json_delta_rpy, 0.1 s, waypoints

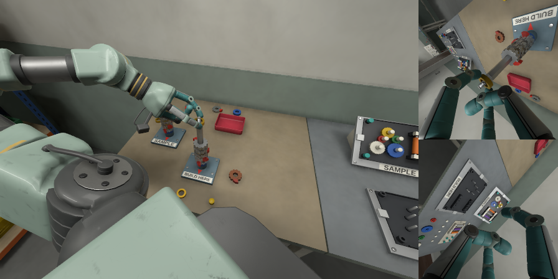R 482 -338 312, 51 50 -70, 50 50 71, 50, tips 0 28 102, 31 17 147, -31 18 147. L 304 356 230, 53 -54 -65, -47 44 -76, 36, tips 0 -28 102, 22 -11 150, -22 -11 150. Base. Head 46 47. Camera 78 58 549, 47 50 -73, 72 -69 0

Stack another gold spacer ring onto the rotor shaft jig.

{"right": {"position": {"x": -0.1, "y": -0.2, "z": 0.0}, "grip": 0.36, "thumb": {"thumb_x": 0.0, "thumb_y": -0.1, "thumb_z": -0.6}, "index": {"index_x": 0.1, "index_y": 0.0, "index_z": -0.1}, "middle": {"middle_x": -1.1, "middle_y": 1.0, "middle_z": 1.1}}, "left": {"position": {"x": -0.1, "y": -0.4, "z": -37.9}, "rotation": {"roll": 1.6, "pitch": 0.2, "yaw": 0.9}, "grip": 0.15, "thumb": {"thumb_x": 0.0, "thumb_y": 0.2, "thumb_z": 0.4}, "index": {"index_x": -5.0, "index_y": 0.5, "index_z": -1.0}, "middle": {"middle_x": 5.0, "middle_y": 0.4, "middle_z": -1.2}}, "base": {"forward": 0.0, "left": -0.2, "turn_left": 0.0}, "head": {"pan": -0.1, "tilt": 0.0}}
